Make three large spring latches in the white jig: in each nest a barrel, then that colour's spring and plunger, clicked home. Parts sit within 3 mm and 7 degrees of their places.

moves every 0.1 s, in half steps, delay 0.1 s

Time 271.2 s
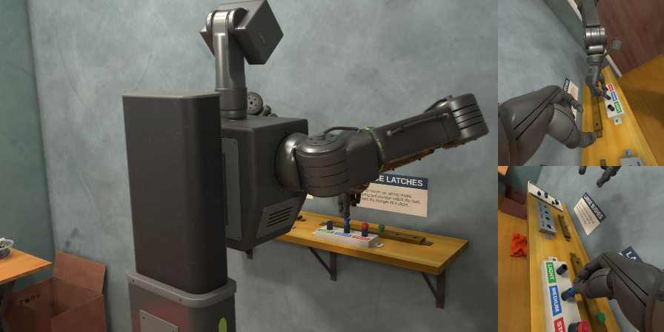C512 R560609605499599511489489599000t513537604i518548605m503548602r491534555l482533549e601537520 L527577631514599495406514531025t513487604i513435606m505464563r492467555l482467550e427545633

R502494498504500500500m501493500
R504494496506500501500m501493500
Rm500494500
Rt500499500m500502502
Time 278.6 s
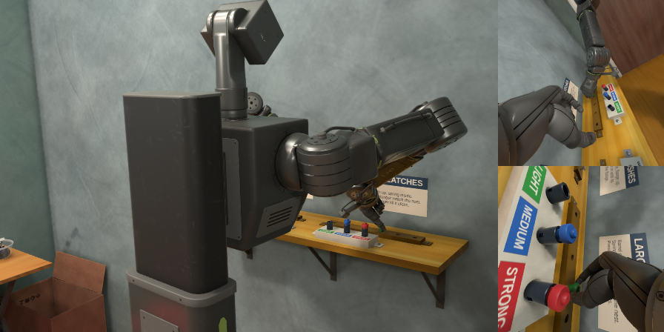C512 R585620611558581506489500599006t513525605i513550606m505536561r491534555l482533549e595540532 L527577631514599495406514531025t513487604i513435606m505464563r492467555l482467550e427545633

Rr500500497l501500498
Rt501514496i502487496m500500497l501500498
Rm500500497r500500498
Rm500498500r500500498l500500498
Rm500500503
hold
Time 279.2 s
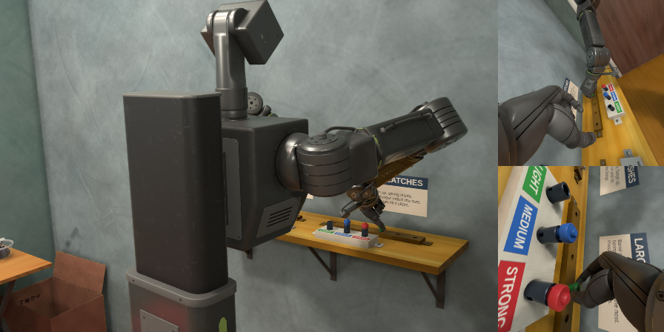C512 R585620611558581506489500599005t512525605i513550606m505535559r492533551l482533546e595540532 L527577631514599495406514531025t513487604i513435606m505464563r492467555l482467550e427545633

Rm500500503
Rm500501503
Rm500501503
Rm500501503
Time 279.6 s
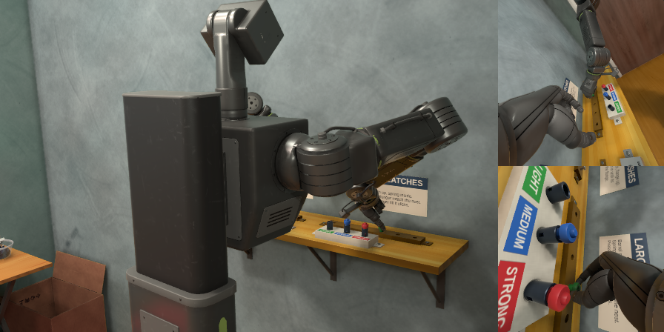C512 R585620611558581506489500599006t512525605i513550606m505536563r492533551l482533546e595540532 L527577631514599495406514531025t513487604i513435606m505464563r492467555l482467550e427545633

hold
hold
hold
R500488496m499498504
R498474496
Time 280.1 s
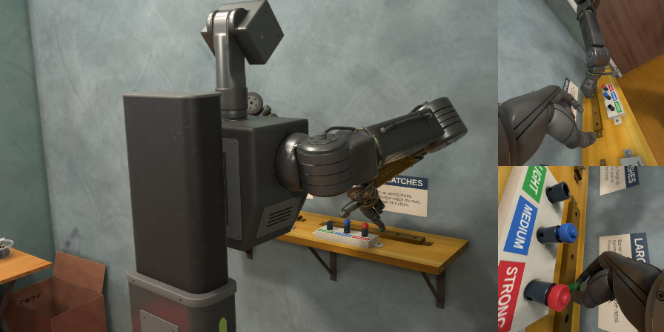C512 R585619611558581506489500599005t513525605i513550606m505536567r492533551l482533546e595540532 L527577631514599495406514531025t513487604i513435606m505464563r492467555l482467550e427545633

R486452499e492464501
R468438499m500499504e485456506
R433436503m500499504e474454521
R405446504500500502500m500499504e464462534
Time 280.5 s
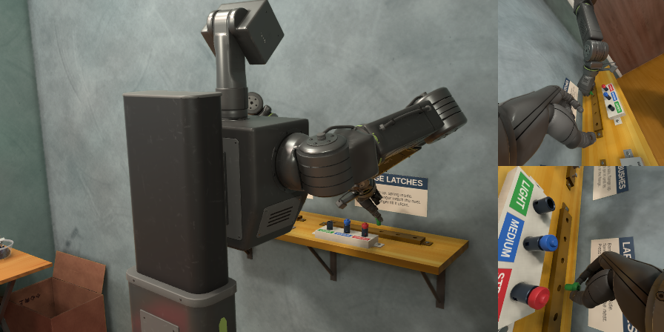C512 R581610611558581507489500599004t512525605i513550606m505534571r492533551l482533546e594533532 L527577631514599495406514531025t513487604i513435606m505464563r492467555l482467550e427545633

R383466506e459488550
R375480507e454502557
R383496506498500502500
R399506505
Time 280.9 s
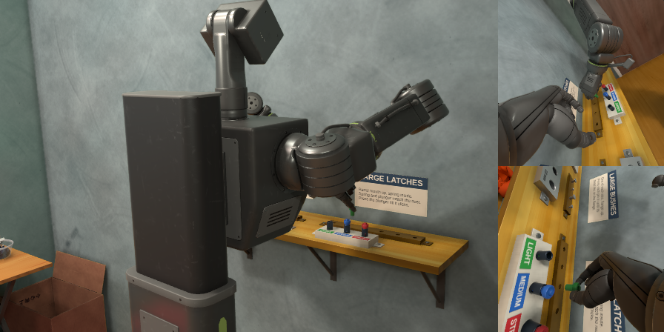C512 R560606613558581506489500599004t512525605i513550606m505534573r492533551l482533546e586532542 L527577631514599495406514531025t513487604i513435606m505464563r492467555l482467550e427544633

R429512503498500502500
R456516499
R478512498
hold
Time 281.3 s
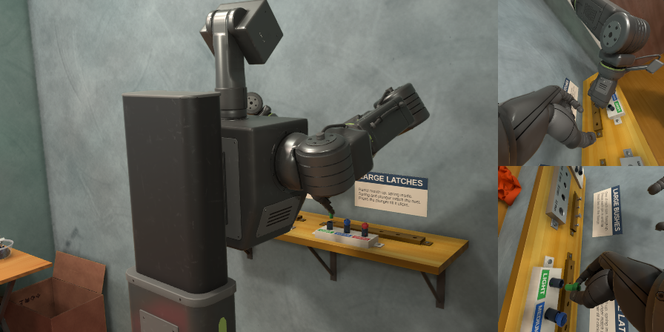C512 R550608613557582505489502599004t512525605i513550606m505534573r492533551l482533546e580534548 L527577631514599495406514531025t513487604i513435606m505464563r492467555l482467550e427544633

hold
hold
hold
hold
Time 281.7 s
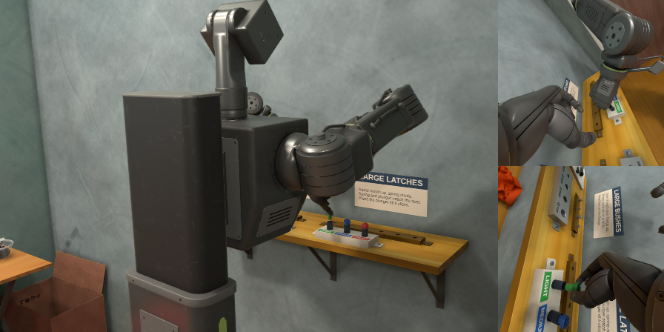C512 R550609613557582505489502599004t512525605i513550606m505534573r492533551l482533546e580534548 L527577631514599495406514531025t513487604i513435606m505464563r492467555l482467550e427544633

hold
R500502500502500500500m500499504
R500506500
R500508500m500499504
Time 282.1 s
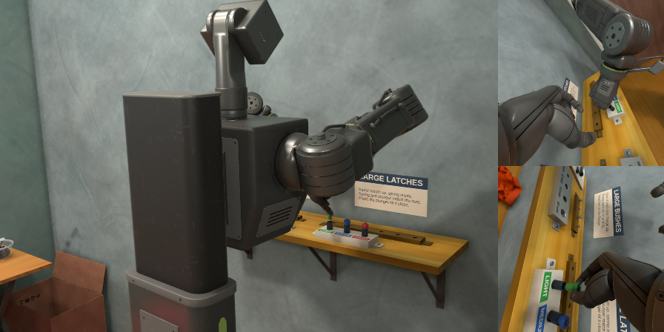C512 R550609614557582506489501599004t512525605i513550606m505533576r492533551l482533546e580534548 L527577631514599495406514531025t513487604i513435606m505464563r492467555l482467550e427544633

R502510498m500500504
R500508498m500500504
R500508496m500500504
hold
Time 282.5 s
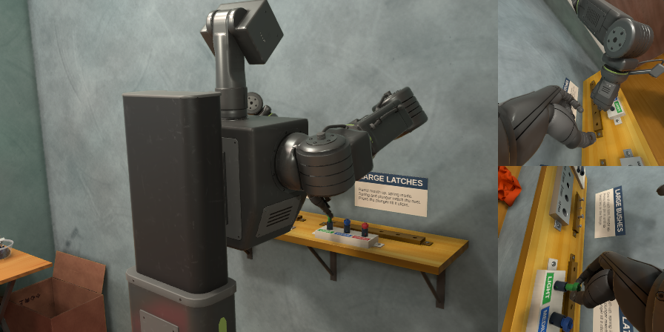C512 R550611614557582506489501599004t512525605i513551606m505533581r492533551l482533546e580536548 L527577631514599495406514531025t513487604i513435606m505464563r492467555l482467550e427544633

hold
hold
hold
hold
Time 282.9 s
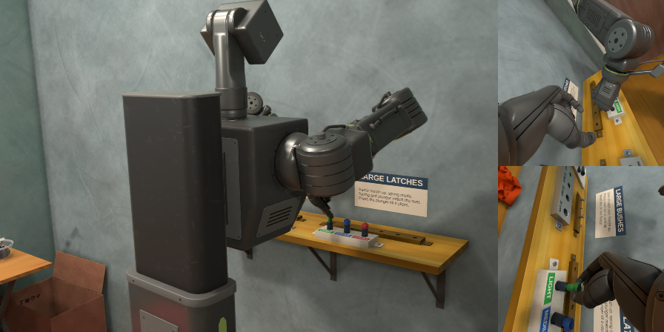C512 R550611614557582506489501599004t511525605i513551606m505533582r492533551l482533546e580536548 L527577631514599495406514531025t513487604i513435606m505464563r492467555l482467550e427544633

R500500498
hold
hold
hold
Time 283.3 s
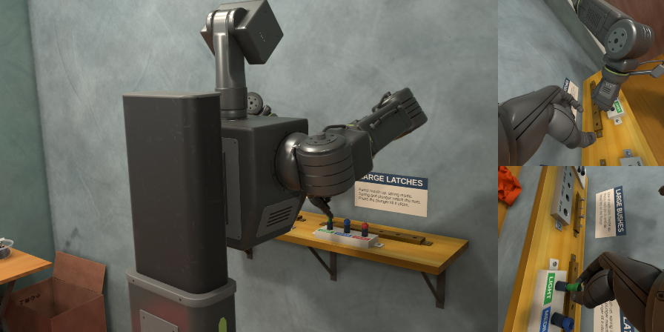C512 R550611614557582506489501599004t511525605i513551606m505533582r492533551l482533546e580536548 L527577631514599495406514531025t513487604i513435606m505464563r492467555l482467550e427544633

hold
R502502498m500500502
R502504498
R502506498m500500503
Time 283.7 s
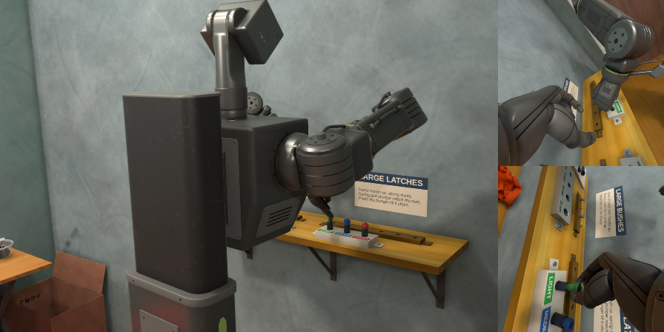C512 R550611614557582506489501599004t511525605i513551606m505533584r492533551l482533546e580536548 L527577631514599495406514531025t513487604i513435606m505464563r492467555l482467550e427544633

R500506496
Rm500500503
Rt504513496m500501503
R500502498
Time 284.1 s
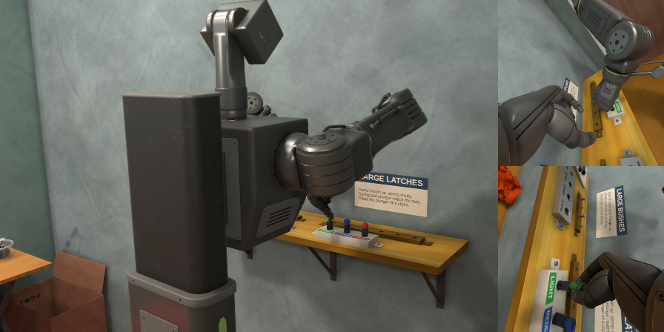C512 R550612614557582506489501599002t511526604i513549606m505533587r492533551l482533546e580536548 L527577631514599495406514531025t513487604i513435606m505464563r492467555l482467550e427544633

hold
Rm500501503
Rm499502503
R500498498m499502504
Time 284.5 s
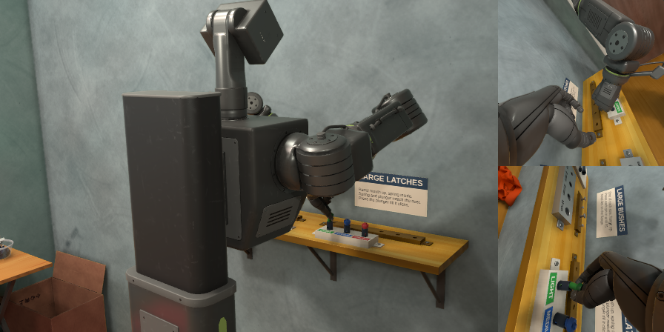C512 R550612614557582506489501599002t512526604i513549606m505533588r492533551l482533546e580537549 L527577631514599495406514531025t513487604i513435606m505464563r492467555l482467550e427544633

R500494498502500498500m500504504
R500492498503500494500m500504504
R498488498503500488500m500504504
R496488498502500482500
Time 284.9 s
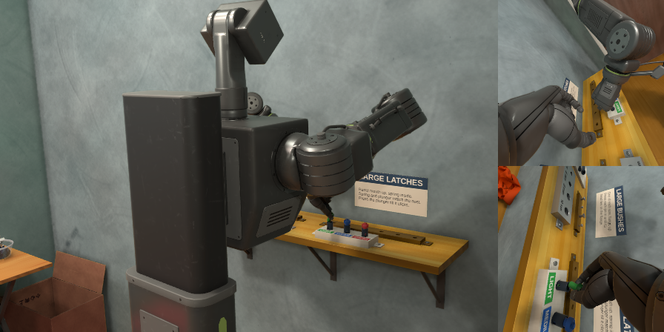C512 R550611614560579507489500599003t513526604i513549606m505535590r492533551l482533546e579536549 L527577631514599495406514531025t513487604i513435606m505464563r492467555l482467550e427544633

R496490498502500478500
R496494498502500478500e478504518
R498496498502500482500
R498498498501500488500
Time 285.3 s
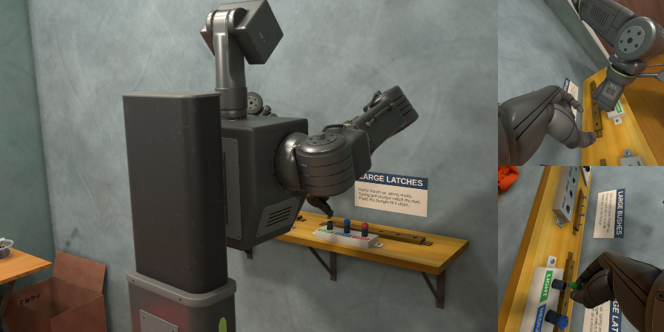C512 R550610614569572508489500599003t513526604i513549606m504535591r492533551l482533546e575535552 L527577631514599495406514531025t513487604i513435606m505464563r492467555l482467550e427544633

hold
Re502508500
hold
hold
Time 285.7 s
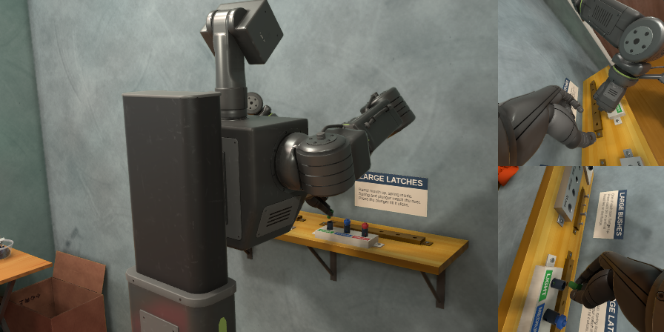C512 R550610614571570508489500599003t513526604i513549606m504535591r492533551l482533546e575536552 L527577631514599495406514531025t513487604i513435606m505464563r492467555l482467550e427545633

hold
R500498496 L510508501501502494500
L519520506501506488500
L535536512500510480500
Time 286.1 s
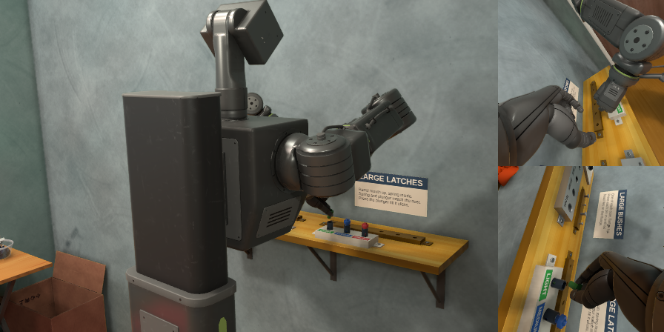C512 R550610614571570508489500599003t513526604i513549606m504535591r492533551l482533546e575536552 L529578632516599495407517532025t513487604i513435606m505464563r492467555l482467550e428545633

L546548517501512474500
L554560520501514468500
L560566522502516464500
L560570520502518462500
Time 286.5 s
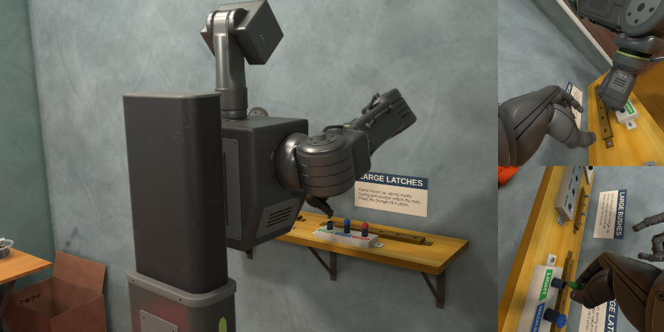C512 R550610614571570508489500599003t513526604i513549606m504535591r492533551l482533546e575536552 L539589636535593493416535541025t513487604i513435606m505464563r492467555l482467550e432553635

L560572518500518460500
L559570516500518462500
L555568514502516464500
L547560511502514466500
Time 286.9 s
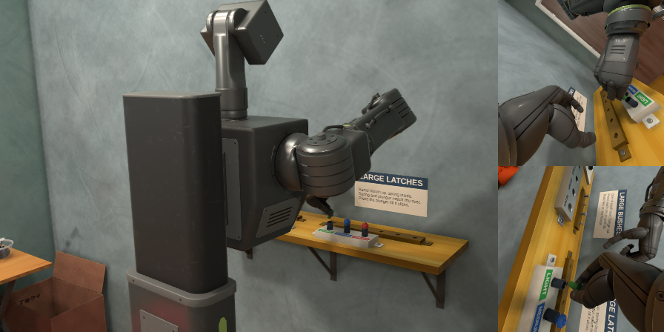C512 R550610614571570508489500599003t513526604i513549606m504535591r492533551l482533546e575536552 L549600639551585488429550549025t513487604i513435606m505464563r492467555l482467550e441567635

L540552506501512470500
L528538503500510478500
L520526502502506484500e530548485
L510514501
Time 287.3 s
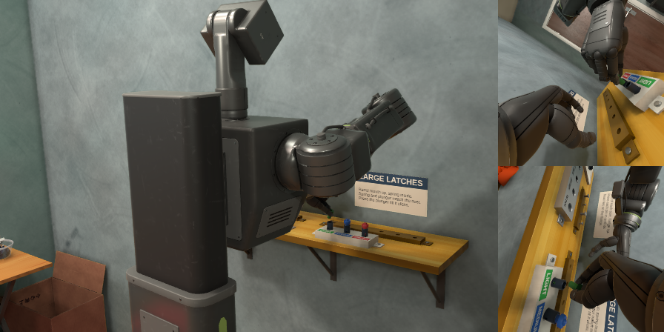C512 R550610614571570508489500599003t513526604i513549606m504535591r492533551l482533546e575536552 L555608640563576485441560554025t513487604i513435606m505464563r492467555l482467550e447578633

L504506498
hold
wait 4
L500496496
hold
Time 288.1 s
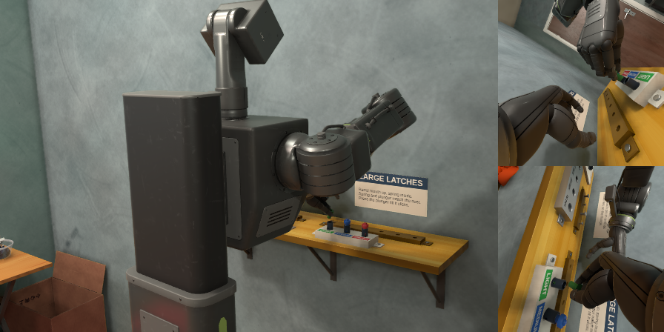C512 R550610614571570508489500599003t513526604i513549606m504535591r492533551l482533546e575536552 L555608640564575485441560554025t513487604i513435606m505464563r492467555l482467550e448580632

hold
L500498498
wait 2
R500500498498494496500e504506498
R500500496495488493500
R500502496489480489500e504502496
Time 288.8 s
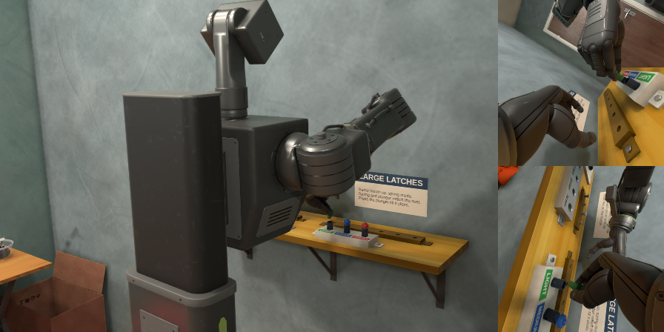C512 R550610614572569509486502599003t513526604i513549606m504535591r492533551l482533546e575537552 L556608640564575485441560554025t513487604i513435606m505464563r492467555l482467550e448580632

R501502494486474484500
R499502494484470480500
R499502494484468480500e502492496
R499506494484470482500
